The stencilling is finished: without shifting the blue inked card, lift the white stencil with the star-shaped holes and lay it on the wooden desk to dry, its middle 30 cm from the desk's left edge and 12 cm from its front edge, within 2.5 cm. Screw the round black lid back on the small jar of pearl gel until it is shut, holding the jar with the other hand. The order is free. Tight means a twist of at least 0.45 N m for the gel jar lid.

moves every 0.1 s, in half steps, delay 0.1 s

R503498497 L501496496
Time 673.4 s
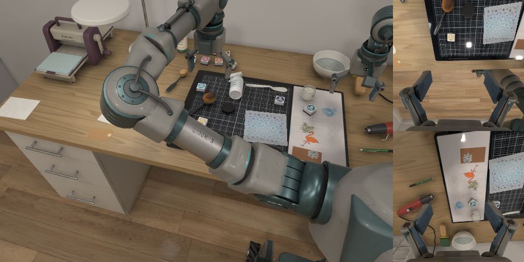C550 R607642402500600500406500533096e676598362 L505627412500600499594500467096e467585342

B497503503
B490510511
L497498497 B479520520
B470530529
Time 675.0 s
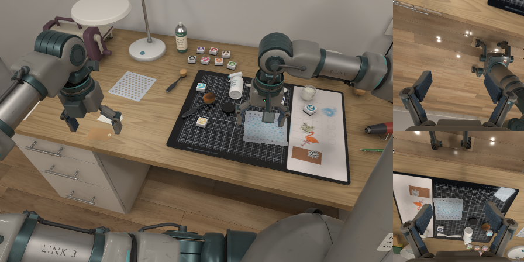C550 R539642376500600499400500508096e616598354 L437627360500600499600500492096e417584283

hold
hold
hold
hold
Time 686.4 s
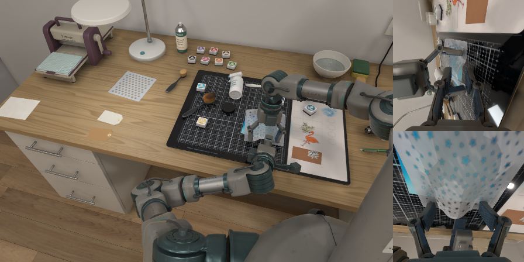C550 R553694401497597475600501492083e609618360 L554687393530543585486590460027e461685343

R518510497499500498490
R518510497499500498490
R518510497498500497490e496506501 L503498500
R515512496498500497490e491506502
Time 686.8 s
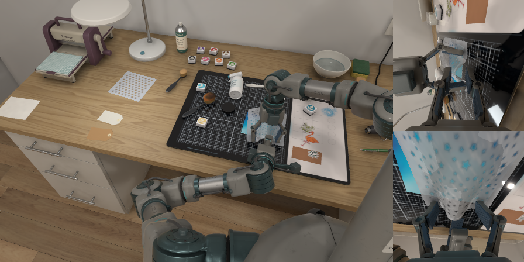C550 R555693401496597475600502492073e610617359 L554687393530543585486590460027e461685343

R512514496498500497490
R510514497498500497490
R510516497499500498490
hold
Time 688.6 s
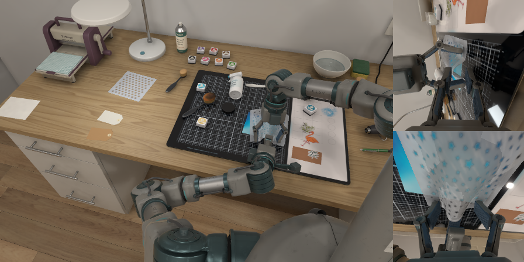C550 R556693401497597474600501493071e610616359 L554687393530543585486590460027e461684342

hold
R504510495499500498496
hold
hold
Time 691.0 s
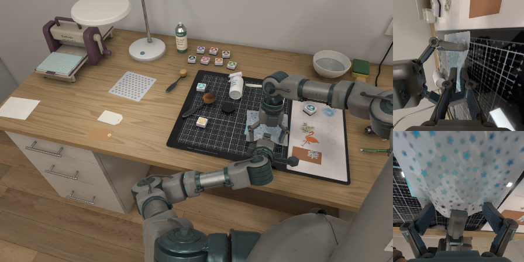C550 R554694401498597474600500492093e608617359 L555690401530542586486591460005e461683344

R495506496 L499494498
R496504498 L497492500
R498494497 L494488499
R498482497 L493480500
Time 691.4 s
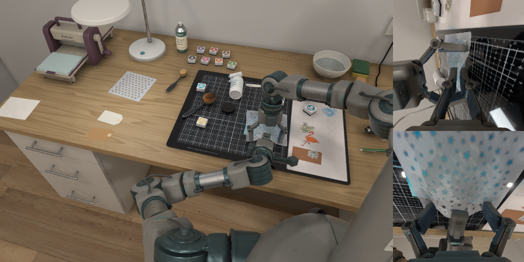C550 R554694401498597474600499492091e608617359 L554689401530542585486591460006e460683344

R499456496 L494472502
R504430499501500502497 L496466505
R525410514 L499470506
R552400529498500501490 L502478503
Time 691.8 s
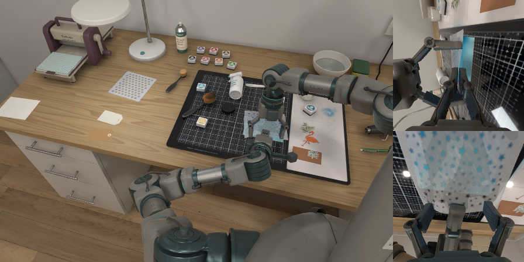C550 R554683402498597475600500492089e610610358 L553684402530542585486591460001e460680346

R584406525498498501494 L504476505
R607420510503496500496 L504468509
R610440497512488503500e585456474 L504464509503500500500
R597464490521478504495 L504464509504500499500
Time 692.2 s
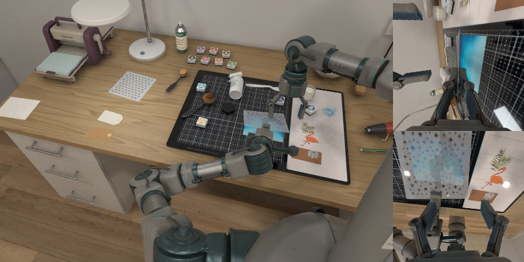C550 R573664407497597477600501494078e625600353 L553678404530542585486591460001e461677348

R582480483529470506500 L503462510504500499500
R572492483535466506500 L502462513504500499500
R567494483539464509497 L505460516506500498500
R566494481539464509495 L505458516508500497500
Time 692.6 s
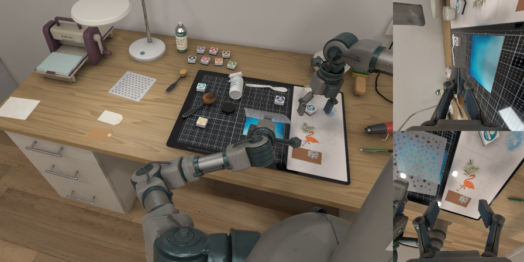C550 R591661404495600500598505519074e649595341 L554670407530539587487592463001e463674351

R563494481535464506500 L503458518508500497500
R555496484532468506500 L504458519508500497500
R545496487526474505500 L503464518508500497500
R533494488520480503500 L500472513509500498500
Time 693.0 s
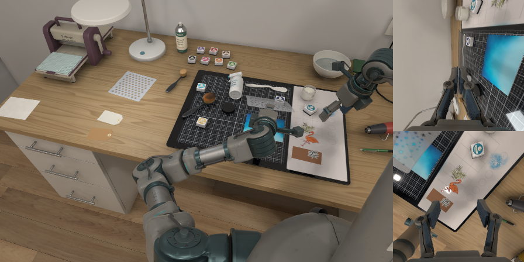C550 R604661400486596524590502544071e667599327 L555662412531534589489594468001e464671353

R515496494511490502500 L498482507
R503498498
hold
hold
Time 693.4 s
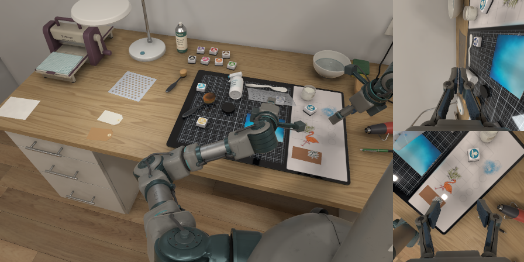C550 R607660399483594530586500551071e671601324 L555659413531531590489595471001e464670354

R498496497
hold
R496496498
L495496496
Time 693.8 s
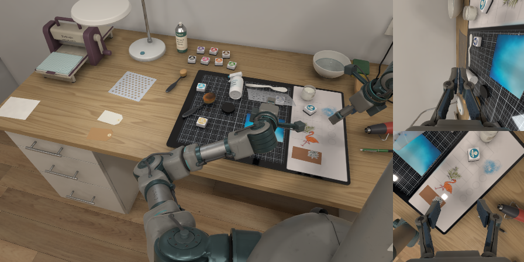C550 R607660399483594530586500550071e671600324 L555659413531531590489595471001e464671354

R496496498
hold
hold
L464492512499496498500
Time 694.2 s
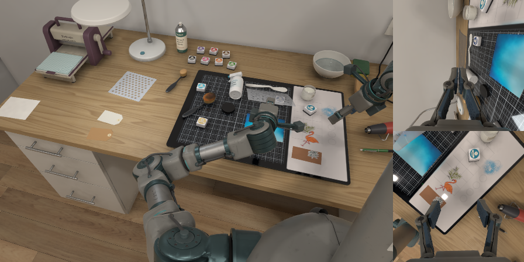C550 R607660399483594529586500550071e670600324 L555659413531531590489595471001e464670354

L426488525497490500500
L397486532496484501500e435476486
Re494496505 L379486538496480501500
L372490543498478501500
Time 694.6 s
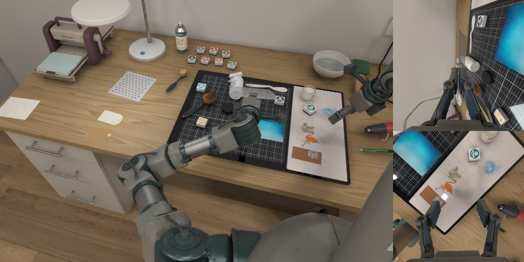C550 R607660399483594529586500550071e670600324 L534657420522534592492594467001e450666350

L371492541500476500500
L372496539500474500500
R499498498 L370496537500472500500
L369496535500472500500
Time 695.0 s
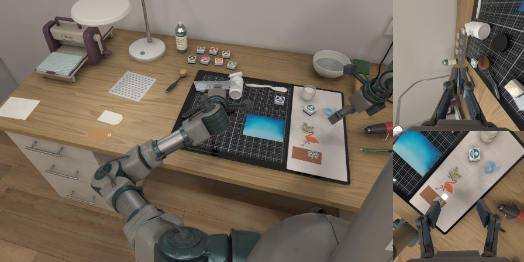C550 R607660399483594529586500550071e670600324 L506657430504534594498594466001e437662342

L370498533500472500500
L369498528500470500500
L368496524502470499500e465478474
L367496522502468499500
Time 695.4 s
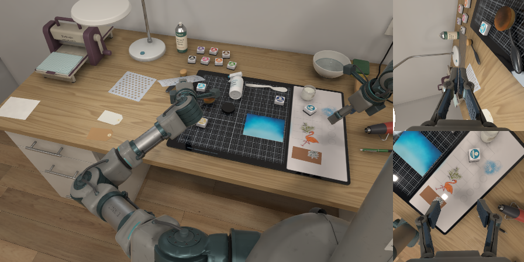C550 R607660399483594529586500550071e670600324 L477657437484535592506594466001e427658335

L367494519501468502500
L366496515501468502500
L368498511500468500500
L368498506500466500500
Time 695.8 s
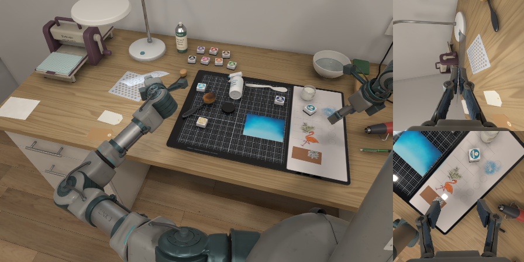C550 R606660399483594529586500550071e670600324 L447657441462534586514594469001e422654330

L370500502500464500500
L370506500500464500500
L370512497500464500500e500494503
L371516491500464500500
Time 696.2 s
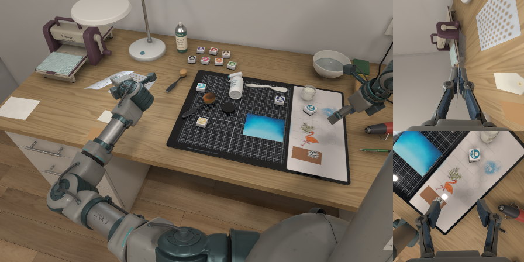C550 R606660399483594529586500550071e670600324 L417659442440535573522594473001e420652328

L376518488500462500500
L381522484500462500500
L386522481499462498500
L404528479499466498500
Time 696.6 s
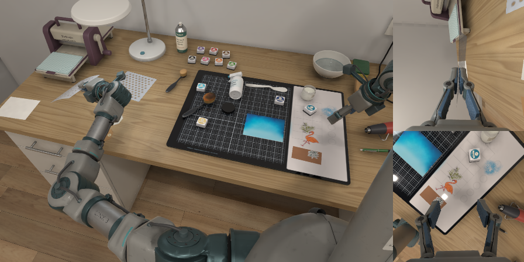C550 R606660399483594529586500550071e670600324 L389664439423536553529593480001e422653330

L427536479498472497500
L462552486496482495500
L492562489497490492500
L514566492497496492500
